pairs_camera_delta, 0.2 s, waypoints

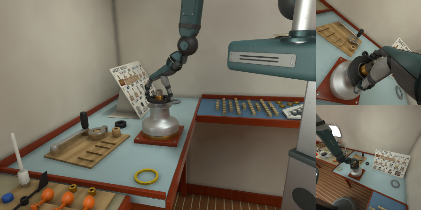R 4 -32 879, 2 95 31, -88 -13 45, 96, tips 15 -11 123, 21 100 125, 4 102 126. Base. Camera 408, -4 -95 -30

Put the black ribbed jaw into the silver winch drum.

position x=+2 y=+10 z=+3 rotation rx=-0.1 ry=+0.0 rz=-0.1 grip=-14 thumb thumb_x=+1 thumb_y=+20 thumb_z=+4 index index_x=-1 index_y=-21 index_z=+2 middle middle_x=+0 middle_y=-1 middle_z=+0 | base forward=+0 left=+0 turn_left=+0.0
